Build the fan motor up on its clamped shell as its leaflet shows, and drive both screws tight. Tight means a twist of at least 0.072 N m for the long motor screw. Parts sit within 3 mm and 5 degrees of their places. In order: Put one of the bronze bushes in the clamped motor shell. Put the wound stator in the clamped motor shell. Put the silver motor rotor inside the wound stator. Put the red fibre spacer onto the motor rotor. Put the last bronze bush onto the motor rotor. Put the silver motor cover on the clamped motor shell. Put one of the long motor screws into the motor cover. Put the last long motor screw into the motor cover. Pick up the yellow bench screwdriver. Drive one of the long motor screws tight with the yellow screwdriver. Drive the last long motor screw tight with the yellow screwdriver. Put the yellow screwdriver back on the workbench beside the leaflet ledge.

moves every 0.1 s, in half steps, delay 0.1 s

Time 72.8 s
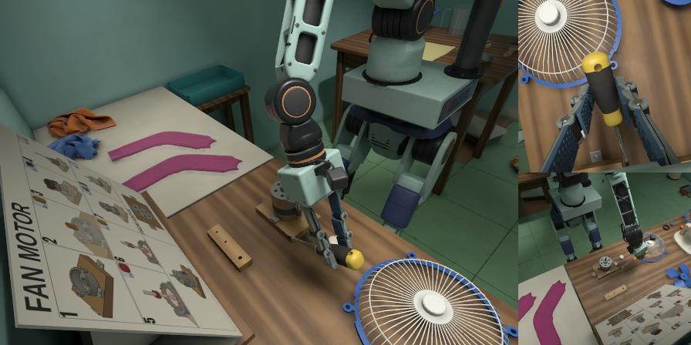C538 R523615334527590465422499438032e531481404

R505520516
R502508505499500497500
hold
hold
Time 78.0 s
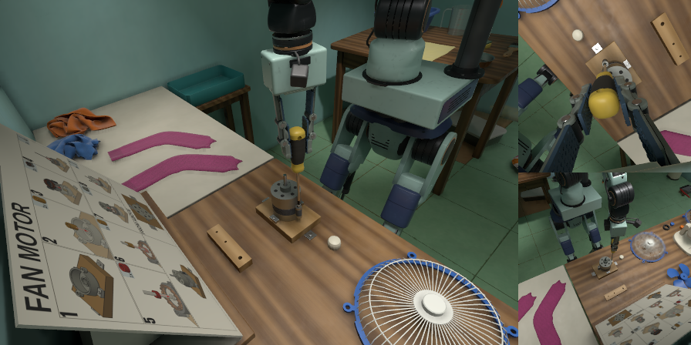C538 R508583374501600498404501472031e560460422

R503504502499592502500
R503504502499610502500
R502504501500610500500
R500504500500610500500
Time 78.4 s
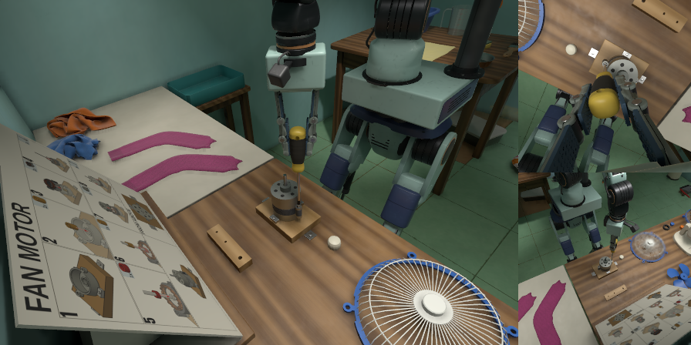C538 R509583375499600497403500525031e563459422

R501504498500610500500
R501504498500610500500
R498504499500602500500
R498504499500562500500
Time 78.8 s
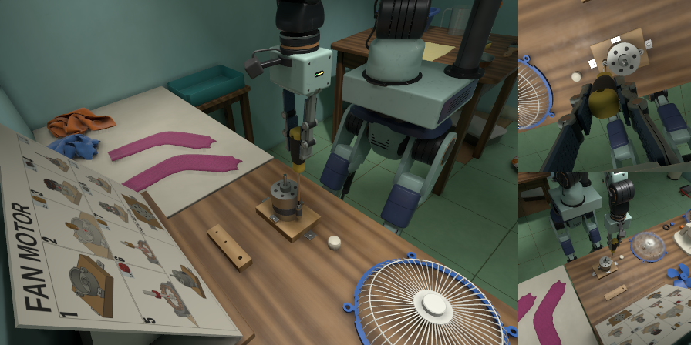C538 R509583374497600498453501588031e565460420

R498504499502522501500
hold
R499504502
R499504502499508502500
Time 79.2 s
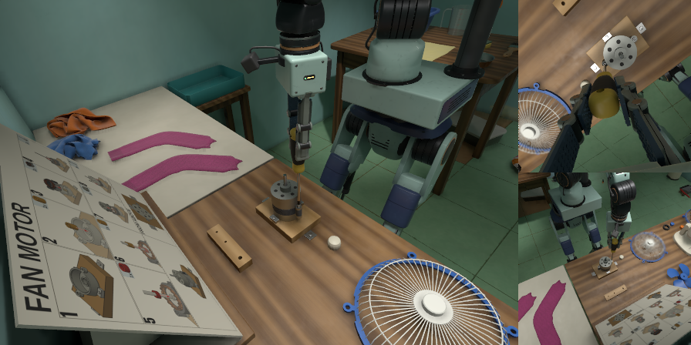C538 R509583374498600499479500598031e565460419

R500504500501546503500e511502488
R502504497502586501500
R502504497502606501500
R501504498500608500500
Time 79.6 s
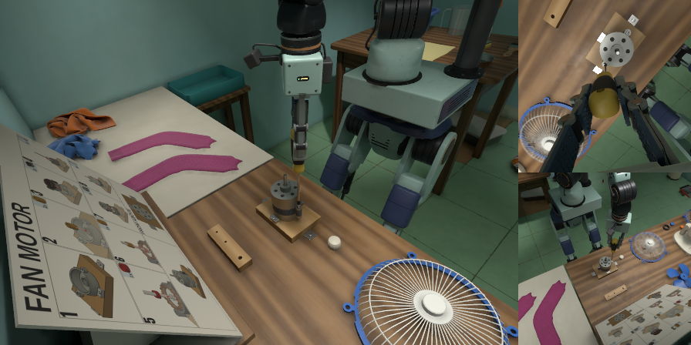C538 R509583374497600500512500599031e567460417

R500504500500610500500
R499504497501610498500e514512467
R498504499501610498500
R500504500501602498500
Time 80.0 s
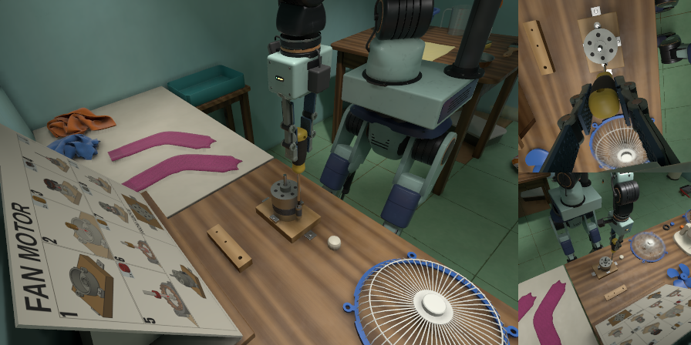C538 R509583373498600502581500559031e570462412

R502504501500564500500
hold
hold
hold
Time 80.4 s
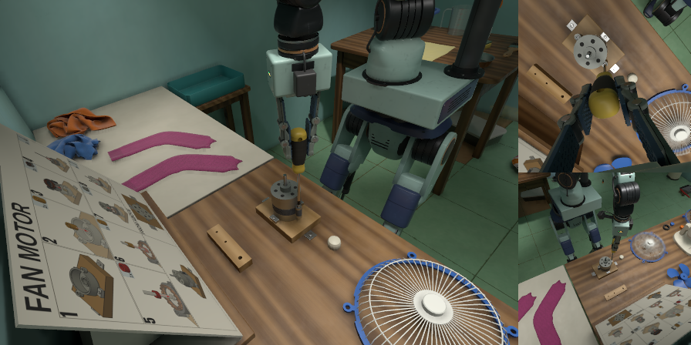C538 R508583373499600503599501515031e572463409

R498496499501502498500
R498490499501494498500
R500490500500450500500
R502496501500406500500
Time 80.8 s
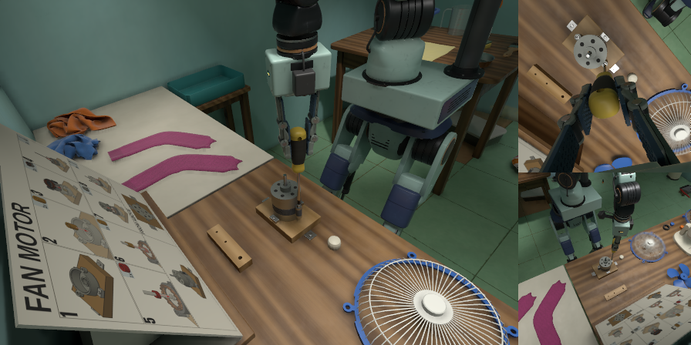C538 R508582373499600503599500516031e572463409

R503498502500386500500
R502498501499384502500
R502500504499384502500
R502500504500384500500
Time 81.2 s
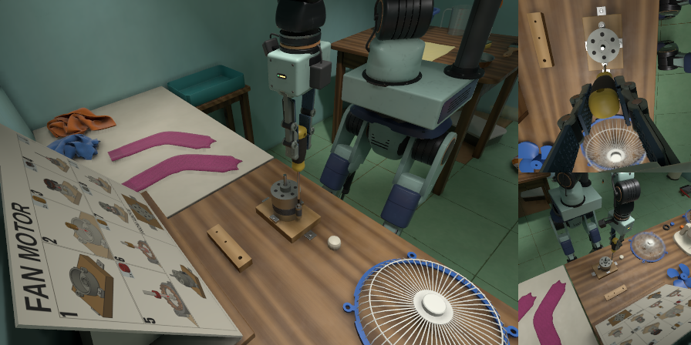C538 R509581373497600502557500582031e569461415

R501498503500380500500
R500498504500382500500
R500500504500382500500
R498500503500382500500
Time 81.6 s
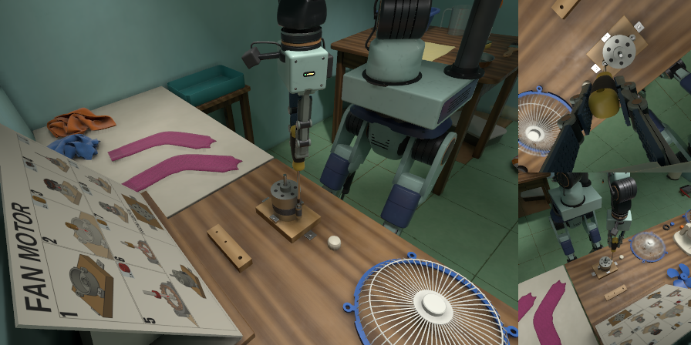C538 R509581374497600499473500596031e566459420

R496500502499382502500
R497500501499382502500
R498498499500382500500
R499496497502384501500
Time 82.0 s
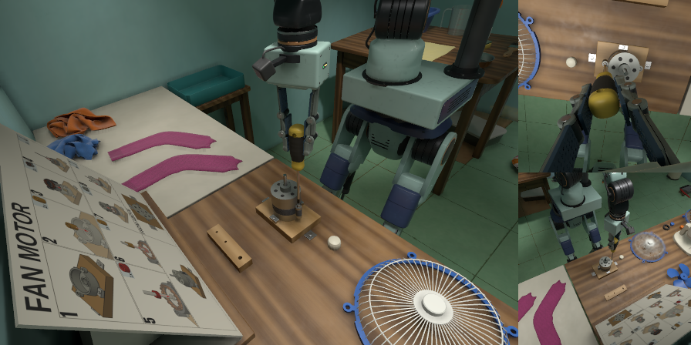C538 R508582374499600496408500539031e563459423

R499496497499382502500
R498496495499382502500e492502498
R499496493499382502500
R502496492500382500500
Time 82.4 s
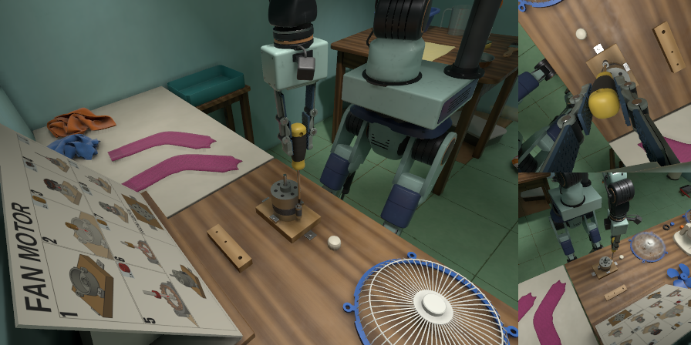C538 R508581374502600497412500453031e561459423

R501496494500384500500
R499496493499382502500
R500496491499382502500
R502496492499390502500
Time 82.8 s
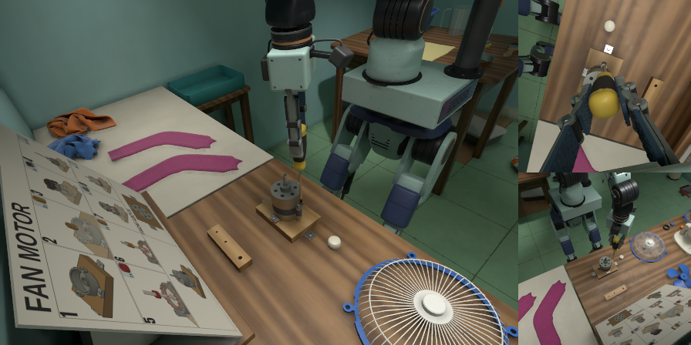C538 R508580372504600499482500402031e558460423

R500498496500430500500
hold
R500500500
R502500501500500500500
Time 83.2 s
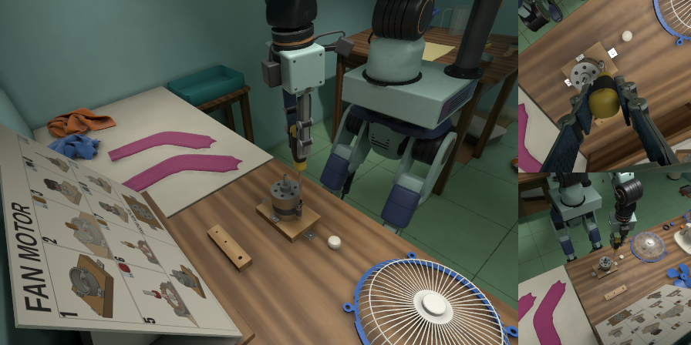C538 R509580371504600501534500406031e557460423

hold
R495506509
R491512516
R493518512
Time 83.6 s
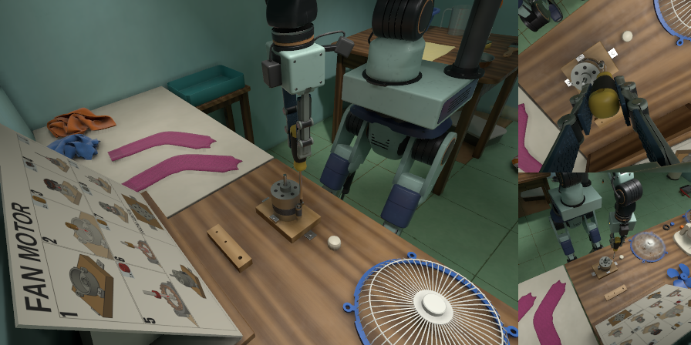C538 R508580372503600501534500406031e557460423

R497518505500508500500
R499510502502550501500
R501504503500594500500
R501504503500614500500
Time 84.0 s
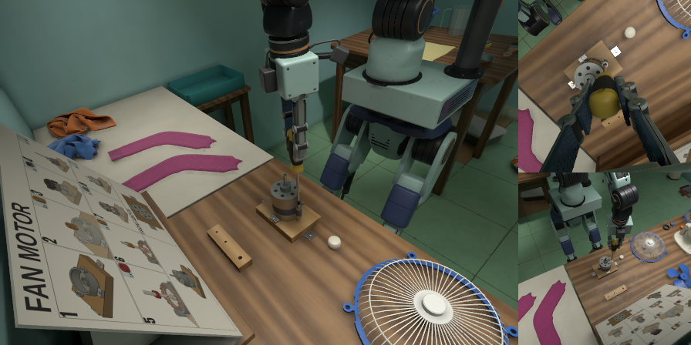C538 R507583373504600501519500402031e556461423

R501504503500618500500e518498492
R502504501500620500500
R502504501500618500500
R502504501500620500500
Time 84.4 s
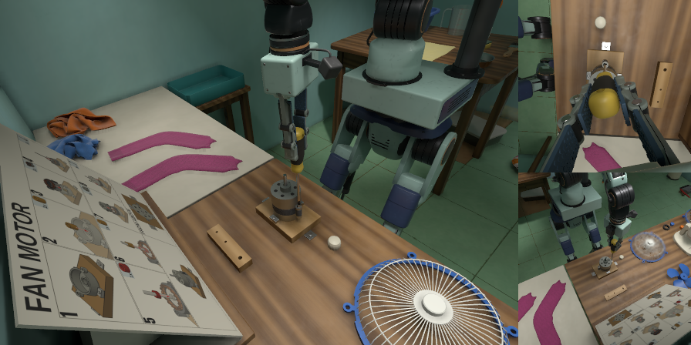C538 R508583374503600498437500422031e559460422

R502504501500620500500
R502504501500620500500
R503504499500620500500
R503504499500618500500
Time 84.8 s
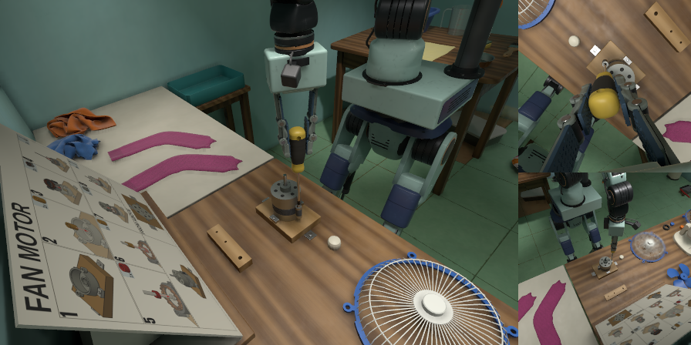C538 R508583374500600497400500501031e562460422

R501504498500620500500
R501504498500620500500e515502481
R501504498500620500500
R502504497500620500500
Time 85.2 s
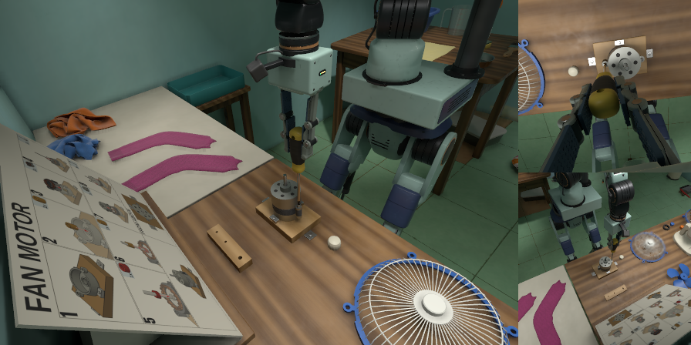C538 R509583374498600498437500578031e565460420

R499504497500620500500
R498504496501620498500e515510469
R498504496501620498500
R499504497500620500500
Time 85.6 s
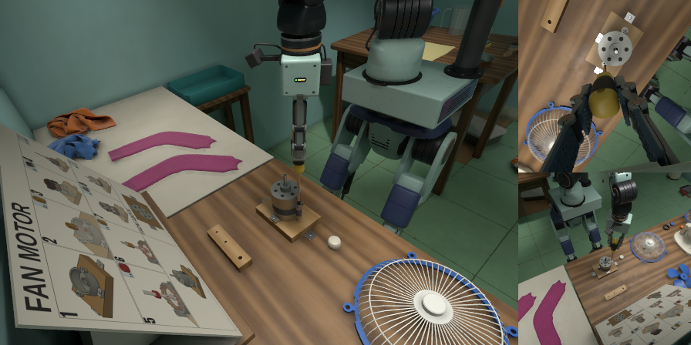C538 R509583374497600501522500598031e568461415

R499504497500618500500
R498504499500618500500
R498504496502610501500e520516461
R499504497502570501500
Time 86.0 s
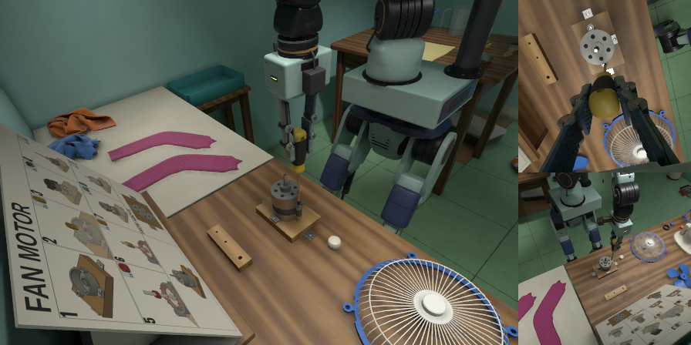C538 R508583373499600502590500544031e571463409

R501504498502524501500
R500504500
hold
R500504500500500500500
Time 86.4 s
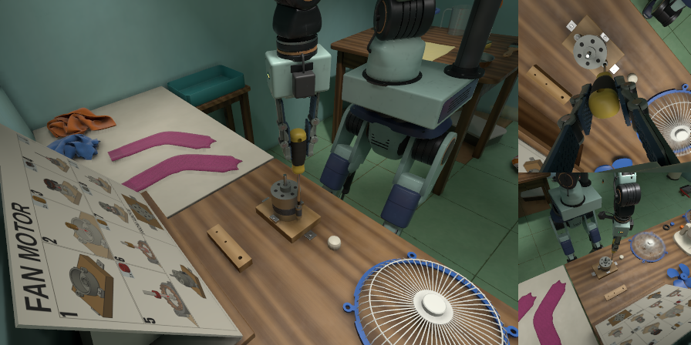C538 R508583373499600503599500514031e573465405

R499496502
R499490502500492500500
R502490501500450500500
R503496502500406500500
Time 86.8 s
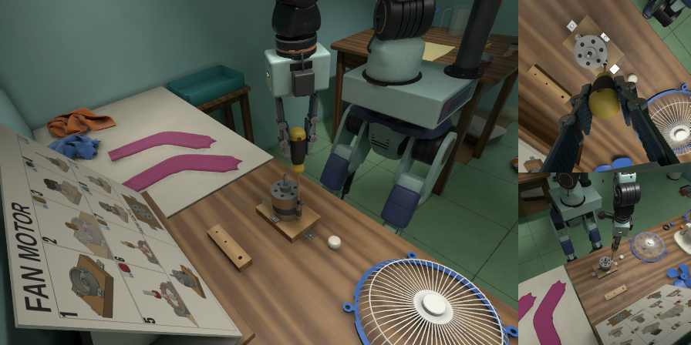C538 R508582373499600503599500516031e573464406

R502498504499386502500
R502498501497384501500
R502498501500384500500
R501500503500382500500
